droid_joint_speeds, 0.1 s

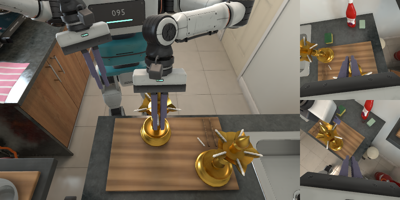R joints 133 35 -102 119 -71 77 64, 407 -89 290, 33 10 -94, 29 -96 0, 10. L joints 104 23 -88 91 -98 85 58, 562 56 240, 40 -8 -91, -19 -98 0, 9. Torso joints 378. Base. Camera 781 -15 675, -58 12 -81, 21 98 -1

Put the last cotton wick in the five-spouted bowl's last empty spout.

[0.01, 0.00, 0.00, 0.01, 0.00, 0.00, 0.01, 0.92, 0.14, 0.04, 0.11, 0.05, 0.13, 0.16, 0.00, 0.93, 0.001, 0.000, 0.000, 0.00]
